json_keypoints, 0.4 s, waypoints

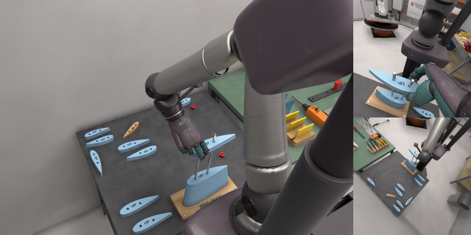R 326 8 332, -1 -34 -94, -100 4 0, 28, tips 15 26 124, 24 69 125, 6 68 125, -10 43 56, -22 42 51. Base. Camera -131 371 1041, 60 -37 -71, -48 -88 4
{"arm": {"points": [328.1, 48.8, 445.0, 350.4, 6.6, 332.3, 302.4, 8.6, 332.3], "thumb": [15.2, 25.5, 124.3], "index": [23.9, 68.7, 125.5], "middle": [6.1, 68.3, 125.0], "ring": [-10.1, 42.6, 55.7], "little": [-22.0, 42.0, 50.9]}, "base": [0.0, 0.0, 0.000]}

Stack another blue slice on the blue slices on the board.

{"arm": {"points": [328.3, 48.6, 344.1, 343.4, 6.8, 231.4, 310.0, 8.3, 231.3], "thumb": [17.9, 48.9, 117.3], "index": [22.5, 55.9, 122.3], "middle": [5.8, 58.6, 121.7], "ring": [-10.2, 42.8, 55.3], "little": [-21.6, 42.1, 51.0]}, "base": [-0.1, 0.0, 0.000]}
